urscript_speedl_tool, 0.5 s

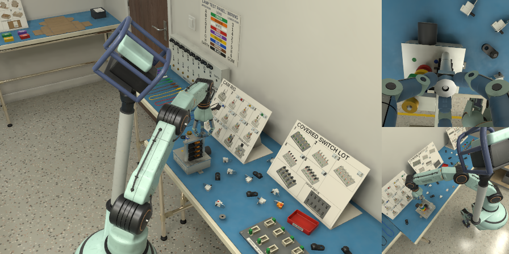R 52 1098 1603, -1 100 0, 8 0 -100, 24, tips 0 -20 146, 17 10 146, -18 10 146. Base. Camera 1284, 0 55 83, 100 1 0

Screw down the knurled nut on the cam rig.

speedl(in_tool([0.000, 0.000, 0.000, 0.00, 0.00, 0.00]), a=5)
rq_move(195)
set_thumb([0.000, -0.009, 0.000])
set_index([0.010, 0.005, 0.001])
set_middle([-0.007, 0.004, 0.001])
set_base([0.000, 0.000, 0.000])
